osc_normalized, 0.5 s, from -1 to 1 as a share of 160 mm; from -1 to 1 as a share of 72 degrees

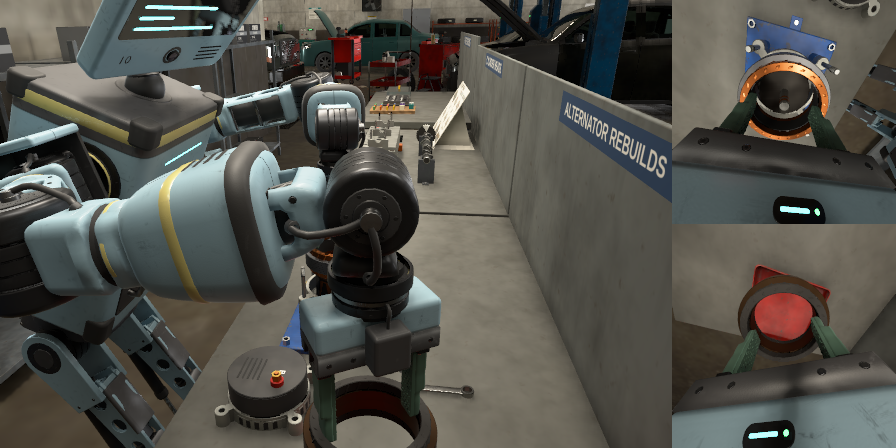R 550 -532 1064, 1 0 -100, 89 46 1, 72. L 466 -72 1025, 0 0 -100, -100 4 0, 73. Base. Camera 569 -885 1397, -12 92 -38, 99 12 -2

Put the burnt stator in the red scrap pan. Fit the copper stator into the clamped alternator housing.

[0.051, -0.259, -0.592, 0.000, 0.000, 0.000, -0.49, 0.002, -0.002, -0.004, 0.000, 0.000, 0.000, -0.49, 0.000, 0.000, 0.000]
